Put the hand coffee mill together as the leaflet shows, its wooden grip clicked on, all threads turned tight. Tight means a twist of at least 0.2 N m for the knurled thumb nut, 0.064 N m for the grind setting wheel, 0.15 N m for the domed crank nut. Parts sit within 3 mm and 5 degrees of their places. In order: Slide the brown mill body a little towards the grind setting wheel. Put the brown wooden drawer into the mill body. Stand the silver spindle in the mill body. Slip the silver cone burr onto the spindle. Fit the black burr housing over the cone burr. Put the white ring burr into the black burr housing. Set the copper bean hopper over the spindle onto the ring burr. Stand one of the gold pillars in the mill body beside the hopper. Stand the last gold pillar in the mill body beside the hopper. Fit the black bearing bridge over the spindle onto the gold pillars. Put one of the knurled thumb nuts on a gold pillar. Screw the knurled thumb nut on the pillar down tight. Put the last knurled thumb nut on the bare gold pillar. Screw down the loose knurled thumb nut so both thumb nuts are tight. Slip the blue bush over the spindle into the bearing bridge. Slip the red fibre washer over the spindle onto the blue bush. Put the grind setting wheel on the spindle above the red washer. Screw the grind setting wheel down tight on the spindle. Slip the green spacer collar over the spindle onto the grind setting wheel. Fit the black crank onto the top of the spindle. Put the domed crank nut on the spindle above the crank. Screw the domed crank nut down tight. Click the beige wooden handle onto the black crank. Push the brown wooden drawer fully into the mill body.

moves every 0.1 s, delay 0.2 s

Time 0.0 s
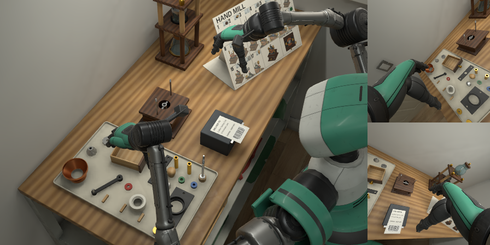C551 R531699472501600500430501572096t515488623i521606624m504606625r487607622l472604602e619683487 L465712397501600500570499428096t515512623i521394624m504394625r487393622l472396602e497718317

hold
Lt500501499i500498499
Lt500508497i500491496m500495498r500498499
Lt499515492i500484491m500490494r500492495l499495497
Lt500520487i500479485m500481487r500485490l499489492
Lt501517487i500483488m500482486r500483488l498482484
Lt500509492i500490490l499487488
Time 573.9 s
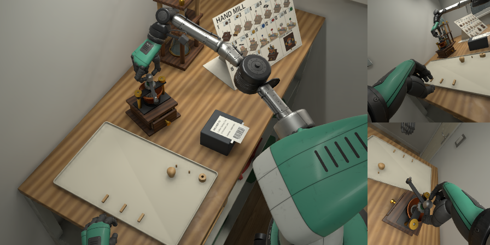C551 R467739493500600500427500431012t517527607i518564608m506543574r490540566l479539559e548710467 L447759364514584553521550416016t515468624i521438625m504438625r487437622l472435609e500756263

Rt500506498i501495497m500500497r500500497l500500497
R501500501500502500500t500507498i501493497l501500497
R501501502500513500500m500500497r500500497
R500502502500527500500t501507498i502491497m500500497r500500497l501501498
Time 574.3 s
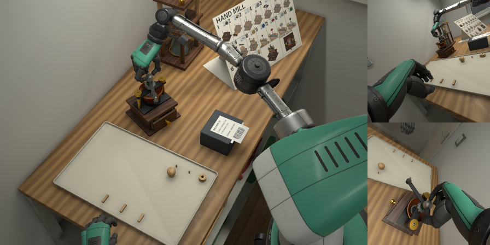C551 R467739493501600500427501431011t517527606i518563607m506544572r490540564l479539558e548710468 L447759364514584553521550416016t515468624i521438625m504438625r487437622l472435609e500756263

R501502502500541501500i501492497m500500497l501500498e549499523
R501502502500550501500t501507497i501491497m500500497r500500497l500500498
R502502501500555501500m500500497r500500497l500500498
R501502501500556501500m500500497l500500498
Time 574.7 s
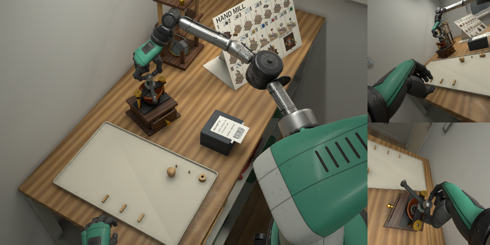C551 R467739493501600500406501467011t517528607i518564608m506544569r490540561l479540555e565710475 L447759364514584553521550416016t515468624i521438625m504438625r487437622l472435609e500755263

R501502501500556501500m500500497r500501498l500501498e514491500
R501501501500556501500
R501501500500556501500m500501498r500501498l500501499
R500501500501556501500
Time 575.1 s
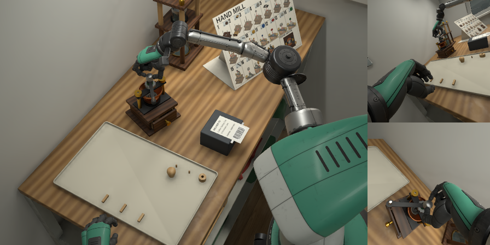C551 R468740493501600499414501552011t518528607i518564608m506544565r490540558l478540552e571707476 L447759364514584553521550416016t515468624i521438625m504438625r487437622l472435609e500756263

R500501500501556500500
R500502499500556500500m500501499r500502499l500501499
R501502499500556500500
R501502498500555500500
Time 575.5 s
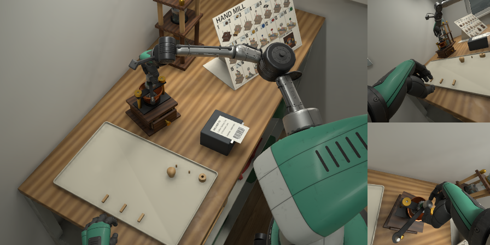C551 R468740493499600499476501597011t518528607i518564608m506545563r490541556l478541552e559701469 L447759364514584553521550416016t515468624i521438625m504438625r487437622l472435609e500755263

R500502498500548500500e455498469
R500502498500537499500t500505497i501493497
R501502499500521499500t500502499i500498499
Rt500499500i500501500
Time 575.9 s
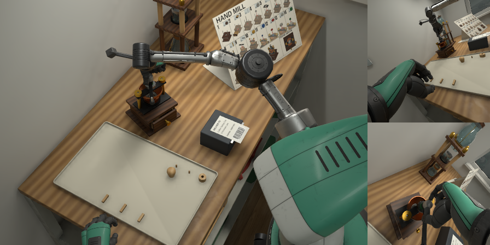C551 R468740493499600500541500591011t518528607i518564608m506545563r490542556l478542551e542700458 L447759364514584553521550416016t515468624i521438625m504438625r487437622l472435609e500755263

R500502499499502500500t500498500i500501500
R500501499t500497500i500502500
Rt500497500i500503500
Rt499495500i499506500m500499502r500499502l500499501
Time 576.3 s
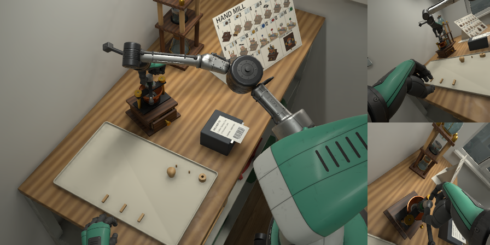C551 R468740492499600500548500588013t518527607i518565608m506545563r490542556l478542551e539701457 L447759364514584553521550416016t515468624i521438625m504438625r487437622l472435609e500755263

Rt499498500m500499505r500497503
Ri499503500m500500506r500498506l501498505
Rm500500506l501499503
R501499500500498500500i500499500m500500506l501498504
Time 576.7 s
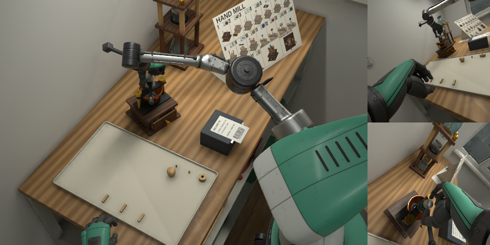C551 R468740492500600500548501588020t517523607i517571608m506544566r491540558l478541552e539701457 L447759364514584553521550416016t515468624i521438625m504438625r487437622l472435609e500755263

R500498501501487500500m500499505r500500502l500499504
R500497502501473500500r500500502
R501497502500459499500r500500502l500500503e538496526
R501498502500450499500r500500502
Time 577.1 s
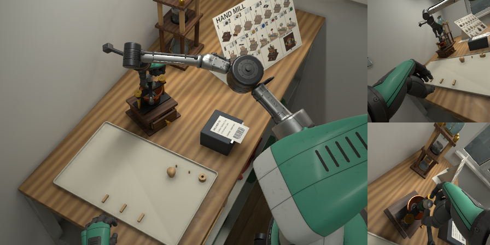C551 R468740492500600500537500593019t517523607i517570608m506544573r491540563l479539558e544700460 L447759364514584553521550416016t515468624i521438625m504438625r487437622l472435609e500755263

R501499501500446500500r500500502
R500500501500445500500e544513525
R499500501500445500500
R499500501500445499500
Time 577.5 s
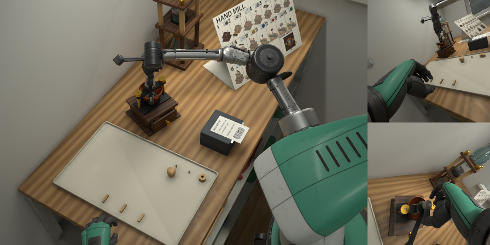C551 R468739493500600500459500591018t517524607i517570608m506544574r491540566l479539560e563702471 L447759364514584553521550416016t515468624i521438625m504438625r487437622l472435609e500755263

R500499501500445500500
R500500501499444500500e512513507
R500501501499444500500
R498500500499445500500
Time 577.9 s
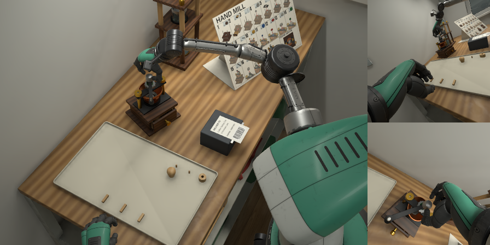C551 R468739493501600500411501545018t517524607i517570608m506544574r491540566l479539560e571709476 L447759364514584553521550416016t515468624i521438625m504438625r487437622l472435609e500756262

R498501499499445500500
R498501499500446500500
R499501499500452500500
R500500498500463500500
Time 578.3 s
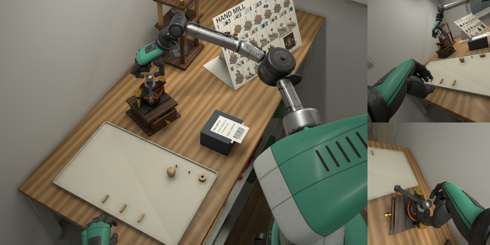C551 R467739493501600500408501461018t517524607i517570608m506544574r491540566l479539560e561711474 L447759364514584553521550416016t515468624i521438625m504438625r487437622l472435609e500755263

R501500498500478500500
R501500499
hold
hold
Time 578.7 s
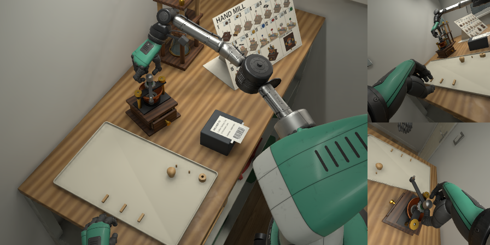C551 R467739493500600500428500431018t517524607i517570608m506544574r491540566l479539560e548711468 L447759364514584553521550416016t515468624i521438625m504438625r487437622l472435609e500755263

hold
hold
Rt501505500i501495500
R500500501500502500500
R500501501500513500500i501495500e522498512 Le500500500
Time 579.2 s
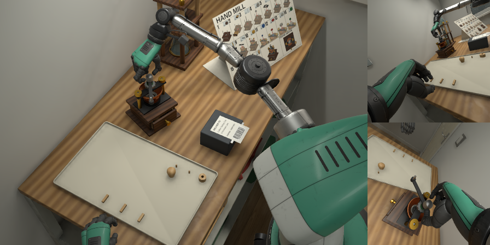C551 R467739493500600500427501431015t517526607i517568608m506544574r491540566l479539560e548711468 L447759364514584553521550416016t515468624i521438625m504438625r487437622l472435609e500755263

R501502501500527501500t500497500i501495500
R502501501500541501500i500495500
R502500501500550501500t500500499i500498499
R501498501500554501500t500505498i500496497m500500498r500501498l500501498e537497510
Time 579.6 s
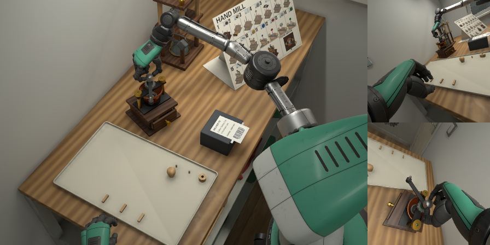C551 R467740493501600500409501459014t517525607i518564609m506544574r490540566l479539560e561711474 L447759364514584553521550416016t515468624i521438625m504438625r487437622l472435609e500756263

R501498501500556502500t500508497i501494496m500500497r500500497l501500497
R501498501500556502500m500500497l501501497
R501498500500556501500t501507498i502491497m500500497r500500497l501501497
R500498499500556501500m500500497r499500497e485480490
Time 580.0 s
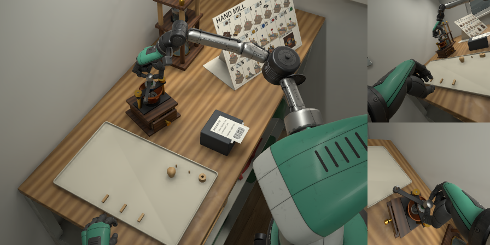C551 R468740493500600500410500543011t517528606i518564608m506544571r491540563l479539557e572710477 L447759364514584553521550416016t515468624i521438625m504438625r487437622l472435609e500756263

R500498499500556501500m500500497l500500498
R500499499500556501500i501491496m500500497r500500497l500500498
R500500499500556501500e459483477
R500500498500556500500m500500497r500501497l500501498
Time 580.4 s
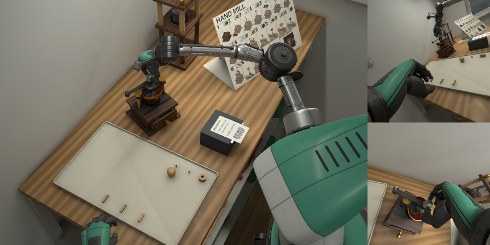C551 R468740493499600500467500594011t517528607i518563608m506544567r490540559l479540554e563702472 L447759364514584553521550416016t515468624i521438625m504438625r487437622l472435609e500755263

R501500498499554500500
R500500497499547500500
R500500497499537500500t500505497i501493497m500501499l500500499e464503473
R500501498500521500500t500502499i500498499m500501500l500500499
